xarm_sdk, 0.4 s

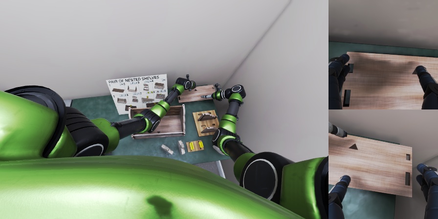R 677 -258 81, 59 23 -78, 53 -83 16, 126, tips 0 -72 145, 12 71 147, -12 71 147. L 698 -55 71, 44 9 -89, 31 -95 6, 126, tips 0 72 146, 12 -71 147, -12 -71 146. Base. Camera 94 12 861, 41 9 -91, 21 -98 0
right.set_servo_cartesian([677.3, -257.8, 81.3, 168.4, -37.5, 39.8])
right.set_gripper_position(850)
right.move_thumb(0.0, -72.4, 145.2)
right.move_index(11.5, 70.9, 146.5)
right.move_middle(-11.5, 71.3, 146.5)
left.set_servo_cartesian([697.6, -55.1, 71.1, 176.4, -26.5, 19.8])
left.set_gripper_position(850)
left.move_thumb(0.0, 72.2, 145.5)
left.move_index(11.5, -71.0, 146.6)
left.move_middle(-11.5, -71.3, 146.5)
base.move(0.0, 0.0, 0.0)

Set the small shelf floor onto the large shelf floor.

right.set_servo_cartesian([697.1, -251.0, 70.8, 183.8, -30.8, 19.6])
right.move_thumb(0.0, -72.2, 145.2)
right.move_middle(-11.5, 70.7, 146.5)
left.set_gripper_position(846)
left.move_thumb(0.0, 72.5, 145.4)
left.move_index(11.5, -70.8, 146.1)
left.move_middle(-11.5, -70.9, 146.2)
